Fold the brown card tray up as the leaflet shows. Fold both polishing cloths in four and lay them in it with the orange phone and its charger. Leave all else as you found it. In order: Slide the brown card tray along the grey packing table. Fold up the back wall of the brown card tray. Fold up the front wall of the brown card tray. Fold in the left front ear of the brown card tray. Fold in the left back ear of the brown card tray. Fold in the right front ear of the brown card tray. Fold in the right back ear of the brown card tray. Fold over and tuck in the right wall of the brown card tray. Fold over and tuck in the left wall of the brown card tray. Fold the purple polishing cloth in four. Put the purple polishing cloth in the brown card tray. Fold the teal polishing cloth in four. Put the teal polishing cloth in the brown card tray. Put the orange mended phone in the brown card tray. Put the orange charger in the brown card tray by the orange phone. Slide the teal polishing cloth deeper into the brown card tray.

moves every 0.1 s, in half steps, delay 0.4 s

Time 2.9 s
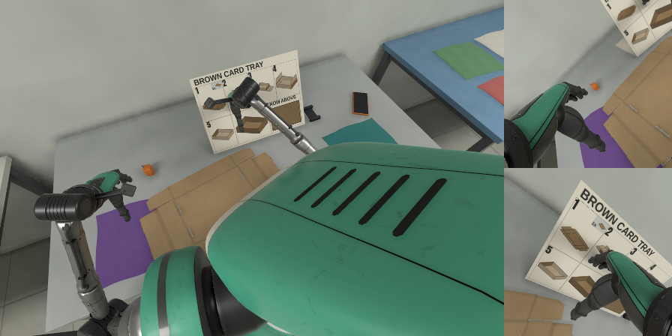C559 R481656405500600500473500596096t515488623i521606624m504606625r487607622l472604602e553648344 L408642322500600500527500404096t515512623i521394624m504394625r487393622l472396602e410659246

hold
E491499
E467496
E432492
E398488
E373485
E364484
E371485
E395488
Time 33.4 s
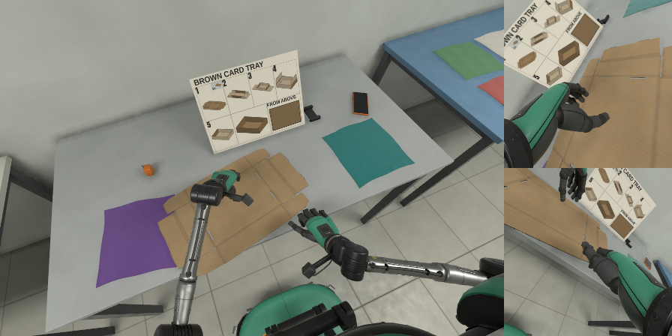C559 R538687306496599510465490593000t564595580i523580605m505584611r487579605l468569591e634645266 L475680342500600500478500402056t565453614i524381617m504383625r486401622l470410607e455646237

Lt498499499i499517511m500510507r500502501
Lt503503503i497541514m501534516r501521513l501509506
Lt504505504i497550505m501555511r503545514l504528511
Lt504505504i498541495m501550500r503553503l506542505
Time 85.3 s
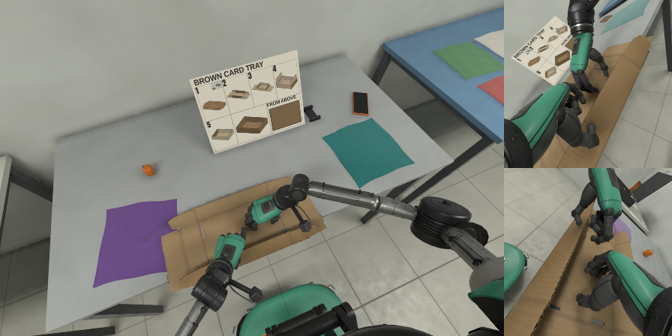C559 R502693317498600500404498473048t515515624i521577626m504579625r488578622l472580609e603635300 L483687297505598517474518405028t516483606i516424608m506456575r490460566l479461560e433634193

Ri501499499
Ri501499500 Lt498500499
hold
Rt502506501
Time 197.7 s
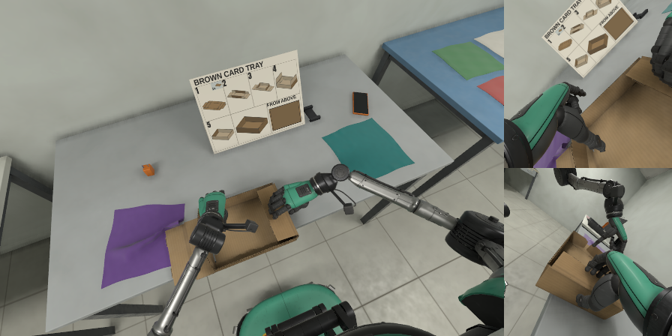C559 R518681322461591487414459470052t515514624i521580626m504580625r487580621l473582609e623636290 L468674325497598520512520403072t515512623i516394624m506456574r490460566l479461559e439642214

Rm500499500 L499524502
L500520500
L501520498
L501520498
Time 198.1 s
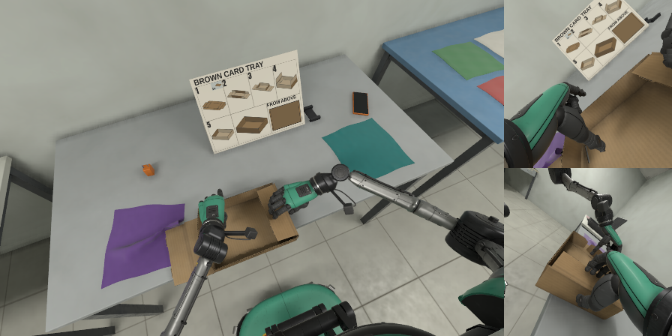C559 R518681322461591487414459470052t515514624i521580626m504580625r487580621l473582609e623636290 L467681328495594533514534407072t515512623i516394624m506456574r490460566l479461559e442645209

L500518500
hold
Rm499499501
hold
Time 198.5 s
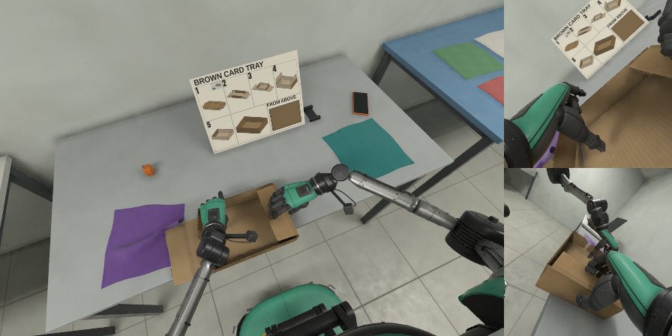C559 R518681322461591487414459470052t515514624i521580626m504580625r487580621l473582609e623636290 L467685328495594534514534407072t515512623i516394624m506456574r490460566l479461559e443646208

hold
Rm500498500
L500502500
L502508501503502499500
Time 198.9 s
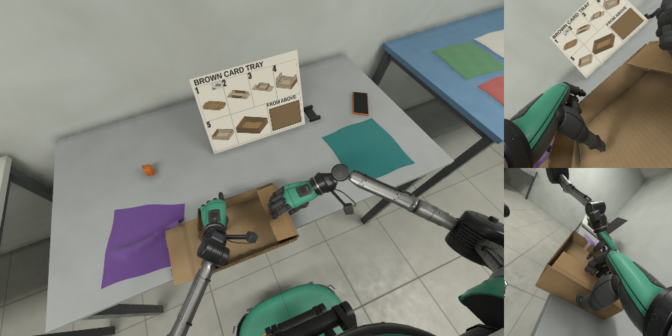C559 R518681322461591487414459470052t515514624i521580626m504580626r487580621l473582609e623636290 L467686328494594534514534407072t515512623i516394624m506456574r490460566l479461559e444647208

L503512499504506500500
L503514499504508501500
Rm500498499 L503514499504508501500
L503514499503506499500
L503516499502506501500
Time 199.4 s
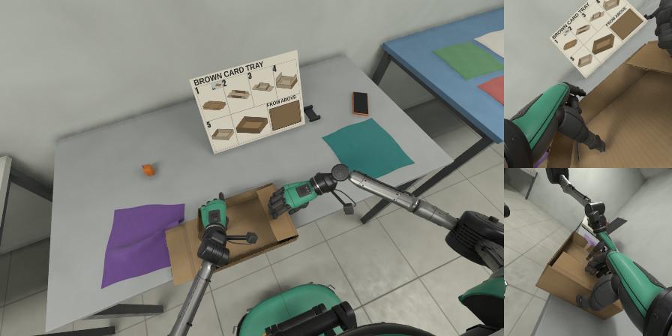C559 R518681322461591487414459470052t515514624i521580626m504580626r487580621l473582609e623636290 L467687328495594535513535407072t515512623i516394624m506456574r490460566l479461559e444647208

L503516499502510501500
L503516499502512501500t501500500
L503516497502514501500
Rm501499500 L505516498502518501500
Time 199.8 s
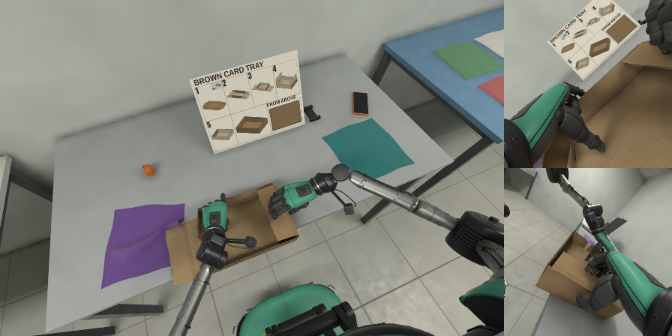C559 R518681322461591487414459470051t515514624i521580626m504580625r487580621l473582609e623636290 L468688328497593537508537407072t514512623i516394624m506456574r490460566l479461559e443646207

L505516498503520499500t501501500
L506516496503520499500i500501500
L508516496502522501500
L510516495502524501500t500502499i500502501
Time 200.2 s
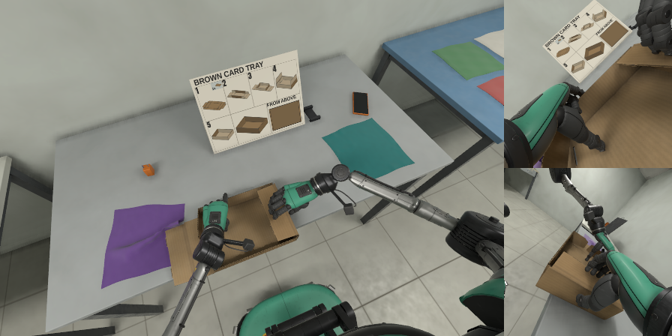C559 R518681322461591487414459470051t515514624i521580626m504580625r487580621l473582609e623636290 L469688328501593536498536407071t515511623i515394623m506456574r490460566l479461559e439642208

Rm500499501 L508516496502524501500t500503499
L508516495503522499500
L508516495503522499500i501503501
L508516495502522501500t499503499
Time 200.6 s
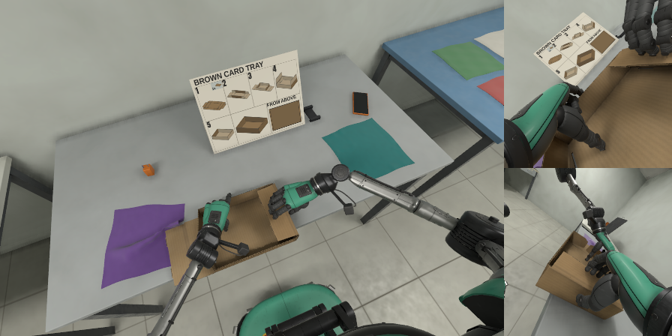C559 R518681322461591487414459470051t515514624i521580626m504580625r487580621l473582609e623636290 L471688327506593536485536408071t516511624i515393623m506456574r490460566l479461559e433637211

L508518495502520501500i503504502
L509518493502518501500t497503498i504505502
L507518492502518501500i505506503
L505518493502514501500t495503498
